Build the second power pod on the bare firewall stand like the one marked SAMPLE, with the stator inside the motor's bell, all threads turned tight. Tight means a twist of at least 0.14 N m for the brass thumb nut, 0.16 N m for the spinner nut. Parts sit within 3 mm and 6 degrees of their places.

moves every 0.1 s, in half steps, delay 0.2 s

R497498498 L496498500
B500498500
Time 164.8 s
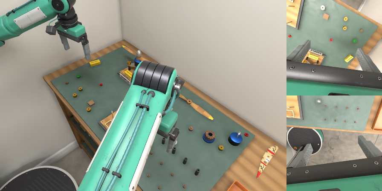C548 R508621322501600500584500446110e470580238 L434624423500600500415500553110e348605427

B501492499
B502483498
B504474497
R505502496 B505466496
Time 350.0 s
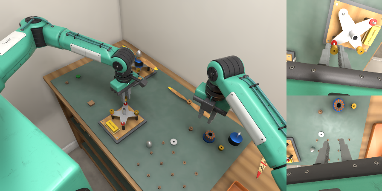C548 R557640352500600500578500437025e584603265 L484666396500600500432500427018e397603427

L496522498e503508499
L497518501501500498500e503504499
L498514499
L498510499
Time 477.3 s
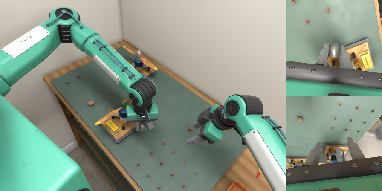C548 R541650345455586524453500412060e584610241 L500666363501600500402501479024e426586419

R398524555527520540500 L440440564499454502500
R400524554528520538500 L443448561499460502500e418468518
R401524552531520537500 L454466549502472501500
R402526550531520537500 L467484535502482501500
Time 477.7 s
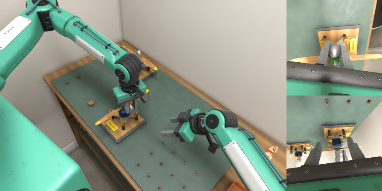C548 R521655356438565544442500419060e581622243 L488653376501600499415500447024e407579424

R407528550532520535500e472584526 L483496516500490500500
R412528548533518534500e465588527 L493500505
R433524536527516527500e460584518
R456520523520512519500e460576505
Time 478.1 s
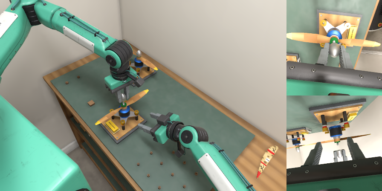C548 R502661367432536564431500428060e576638248 L483650383501600500422500437024e401578425

R477510511514508509500e473548500
L499498497
hold
hold
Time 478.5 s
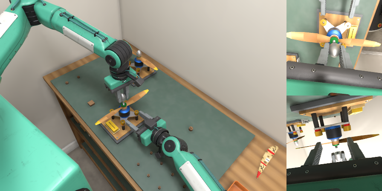C548 R494664371434520573426500433060e571648248 L482650383501600500422500437024e401577425

hold
hold
hold
R496498500 L499498497
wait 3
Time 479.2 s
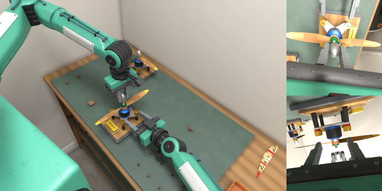C548 R494664371434520573426500433060e571648248 L483650383501600500422500437024e401578425

R492500507 L499510497
R484500514 L499520497
R475502524 L498524499
R470504530 L498520499
R465506534 L498516499
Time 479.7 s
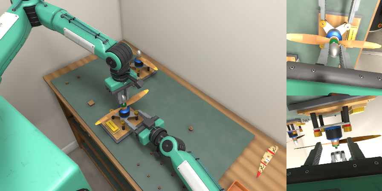C548 R492665373434519573426500433060e571648253 L483653382501600500422500437024e402579425

R463508535 L498512499
R468508533 L498508499
R473506527498500499500 L497506496
R481502517
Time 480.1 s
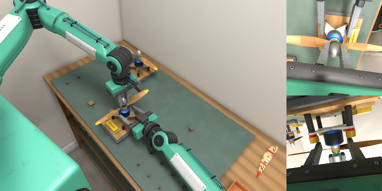C548 R485667381434519573426500433060e570648264 L483656383501600500422500437024e403581425

R486500511e499496524
R492500503e500498513
R496498500e499500506
Re499500502
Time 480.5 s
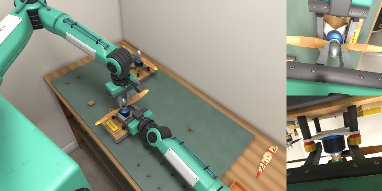C548 R482667385434520572426500433060e570647269 L483657382501600500422501437024e403581425

R496498498500500500480
hold
hold
hold
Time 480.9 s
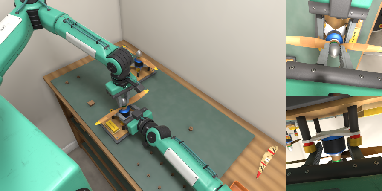C548 R482668385434520572426500433050e570647269 L483657382501600500422501437024e403581425

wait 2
L499502497500546500500
L499502497500594500500e502506501
L498500499500616500500
L498500499500618500500
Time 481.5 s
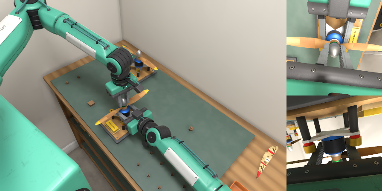C548 R482667385434520573426500433050e570647269 L483657382501600500411501454024e403582425

L498500499500618500500e503506499
L499500497499618502500
L499500497500616500500
L499500497500616500500e502510501
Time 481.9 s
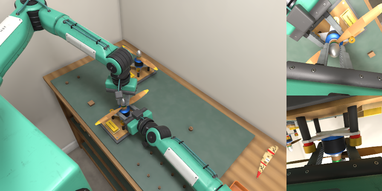C548 R482668385434520572426500433050e570647269 L483657382501600500407501536024e403583425

L498500499500618500500
L498500499500618500500e503504499
L498500499500616500500
L498500499500616500500
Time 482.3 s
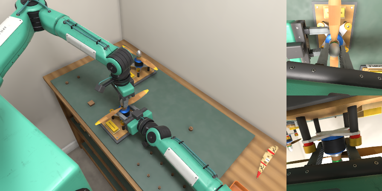C548 R482668385434520572426500433050e570647269 L483657382501600500464500593024e402584425

L498500499500616500500e499508502
L498500499500618500500
L498500499500618500500
L499500497500616500500e505504498
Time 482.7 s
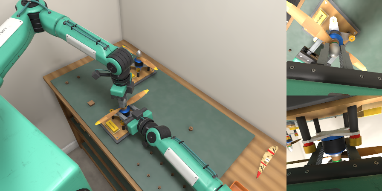C548 R482668385434520572426500433050e570647269 L483657382501600500545500589024e402585426

L498500499500618500500
L499500497500618500500
L498500499500618500500e499506502
L498500499500616500500
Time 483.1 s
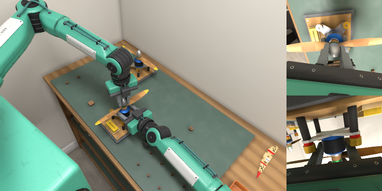C548 R482668385434520572426500433050e570647269 L483657382501600500597499526024e402586426

L498500499500616500500
L499500497500618500500e503502499
L499500497500618500500
L499500497500618500500
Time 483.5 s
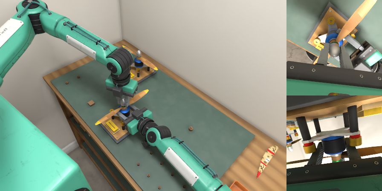C548 R482668385434520572426500433050e570647269 L483657382501600500584499446024e402587426

L498500499500618500500
L498500499500610500511e503504499
L498500499500570500500
L499500497500528500500
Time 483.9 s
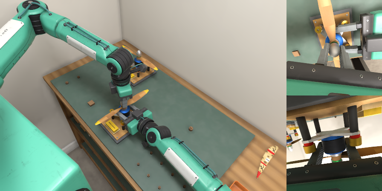C548 R482668385434520572426500433050e570647269 L483657382500600500516500401024e402588426

hold
hold
hold
L498498499500454500500
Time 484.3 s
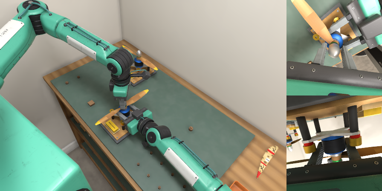C548 R482667385434520572426500433050e570647269 L483657382500600500494500400035e402587426

L498498499500408500500e503498499
L498498499500386500500
L498498499500384500500
L498498499500384500500e500498500
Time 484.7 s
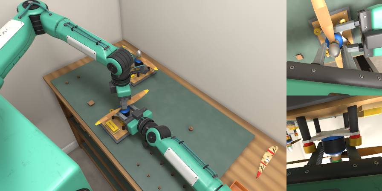C548 R482668385434520572426500433050e570647269 L483657382500600500544500410035e402587426

L498498499500384500500
L499498497500386500500
L496500498500386500500e500496500
L498498499500386500500
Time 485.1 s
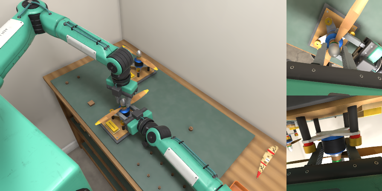C548 R482667385434520572426500433050e570647269 L483657382501600499596499472035e402587426

L498498499500384500500
L499498497500384500500e503498499
L498498499500386500500
L498498499500386500500
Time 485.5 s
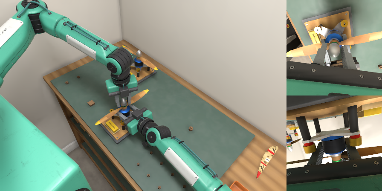C548 R482668385434520572426500433050e570647269 L483657382501600500586500551035e402586426

L498500499500384500500e503496499
L499498497500384500500
L499498497500386500500
L498498499500386500500e503496499
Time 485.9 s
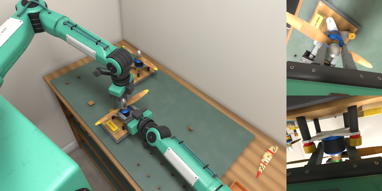C548 R482668385434520572426500433050e570647269 L483657382501600500521500598035e402585426

L498498499500384500500
L498498499500384500500e503494499
L498500499500386500500
L498498499500386500500e500496500
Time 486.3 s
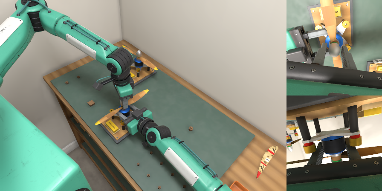C548 R482668385434520572426500433050e570647269 L483657382500600500442500582035e403584425

L499498497500384500500
L499498497500384500500e500494500
L498500499500386500500
L498498499500386500500e500496500
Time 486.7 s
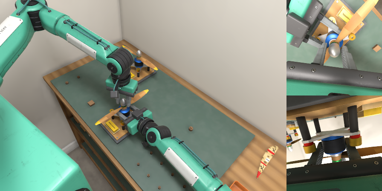C548 R482668385434520572426500433050e570647269 L483657382500600500401500513035e403583425

L498498499500392500500
L499498497501430498500
hold
L498498499500496500500
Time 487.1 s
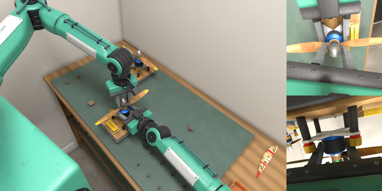C548 R482668385434520572426500433050e570647269 L483657382500600500416500446035e403582425

L498498499500500500465
hold
hold
hold
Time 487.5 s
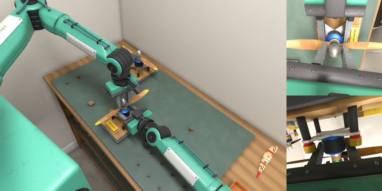C548 R482668385434520572426500433050e570647269 L483657382500600500417500444025e403582425

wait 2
L498500499500546500500e500498500
L498500499500592500500
L498500499500614500500
L498500499500614500500e499510502
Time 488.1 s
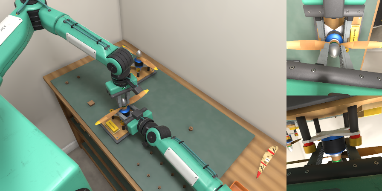C548 R482668385434520572426500433050e570647269 L483657382500600500407500463025e403582425

L498498499500616500500
L498498499500616500500e503504499
L498498499500614500500
L499498497500614500500
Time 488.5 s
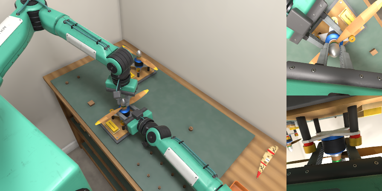C548 R482668385434520572426500433050e570647269 L483657382500600500410500543025e403583425

L499498497500616500500e502506501
L499498497500616500500
L499498497500616500500e503502499
L498498499500614500500
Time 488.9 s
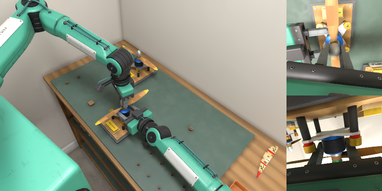C548 R482668385434520572426500433050e570647269 L483657382501600500470500595025e403584425

L498498499498614499500
L498498499500616500500e499508502
L499498497500616500500
L499498497500614500500e505500498
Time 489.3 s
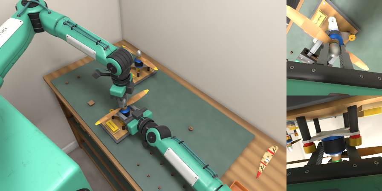C548 R482668385434520572426500433050e570647269 L483657383501600500550500587025e402586426

L499498497500614500500
L499498497500616500500
L499498497500616500500e499506502
L499498497500616500500
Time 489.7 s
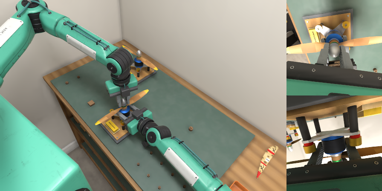C548 R482668385434520572426500433050e570647269 L483657383501600500597499523025e402586426

L499498497500616500500
L498498499500616500500e500504500
L498498499500614500500
L498498499500614500500
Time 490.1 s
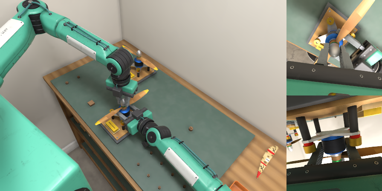C548 R482667385434520573426500433050e570647269 L483657382501600500582500443025e402587426

L498498499500616500500e503500499
L498498499500608500510
L499498497500570500500
hold
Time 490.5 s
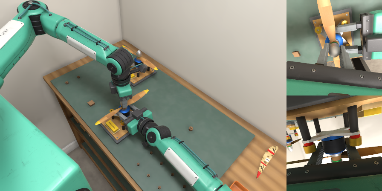C548 R482668385434520572426500433050e570647269 L483657383501600500515500401025e402587426

L498498499500504500500
hold
hold
hold
L499498497500454500500
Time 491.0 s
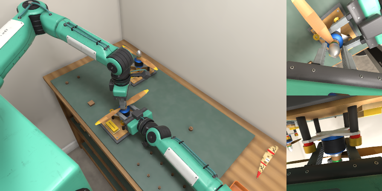C548 R482668385434520572426500433050e570647269 L483657383500600500494500400035e402587426

L499498497500408500500e503498499
L498498499500388500500
L498498499500386500500
L496498498500384500500e500498500
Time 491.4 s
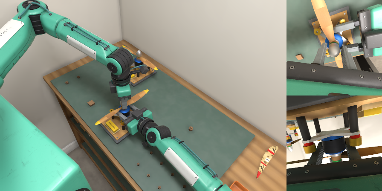C548 R482668385434520572426500433050e570647269 L483657382501600500544499410035e402587426

L497500496500384500500
L498498499500386500500e500494500
L498498499500386500500
L498498499500384500500
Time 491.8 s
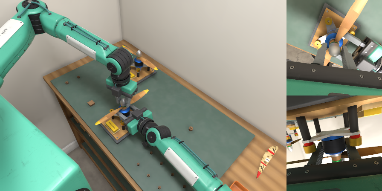C548 R482668385434520572426500433050e570647269 L483657382501600499596499471035e402587426

L499500497500384500500e505498498
L498498499500384500500
L498498499500386500500
L498498499499386502500e505496498
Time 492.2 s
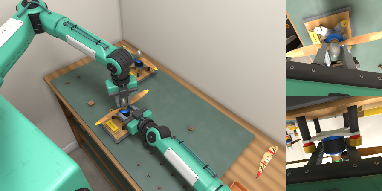C548 R482668385434520572426500433050e570647269 L483657382501600500586499551035e402586426

L499498497499384502500
L499498497500384500500
L498500499500384500500e500498500
L498498499500386500500
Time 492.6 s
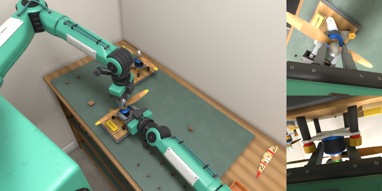C548 R482668385434520572426500433050e570647269 L483657382500600500521500598035e402585426

L498498499500386500500
L499498497500384500500e503494499
L498498499500384500500
L498498499500386500500
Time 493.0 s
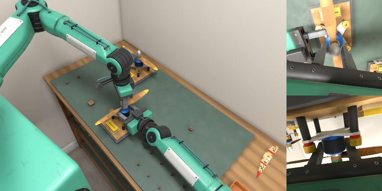C548 R482668385434520572426500433050e570647269 L483657382500600499442501582035e402584425

L498500499500386500500e500496500
L498498499500384500500
L499498497500384500500
L499500497500386500500e503496499
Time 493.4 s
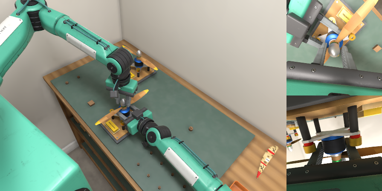C548 R482668385434520572426500433050e570647269 L483657383501600500401501513035e403583425

L498500499500394500500
L498498499500430500500
L498498499500472500500
hold
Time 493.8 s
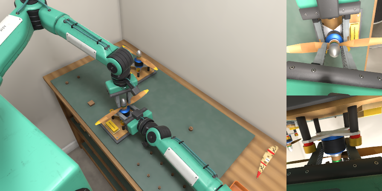C548 R482668385434520572426500433050e570647269 L483657382501600499416500446035e403582425

L499498497500500500465
hold
hold
hold
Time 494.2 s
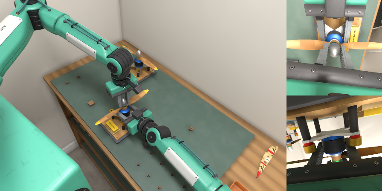C548 R482668385434520572426500433050e570647269 L483657382500600499417500444024e403582425

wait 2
L498498499500546500500
L498498499500592500500e503504499
L498498499500614500500
L498498499501614498500
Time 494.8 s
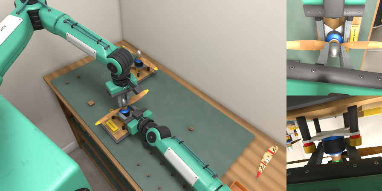C548 R482668385434520572426500433050e570647269 L483657382500600500407500463024e403582425

L498498499501616498500e500504500
L498498499500616500500
L499498497500616500500
L499498497500614500500e502506501
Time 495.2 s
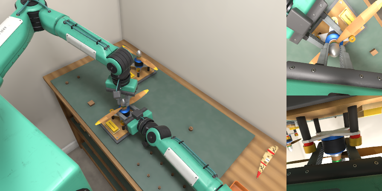C548 R482668385434520572426500433050e570647269 L483657382501600500410501543024e403583425

L498498499500614500500
L498498499500616500500
L498498499500616500500e499508502
L498498499500616500500
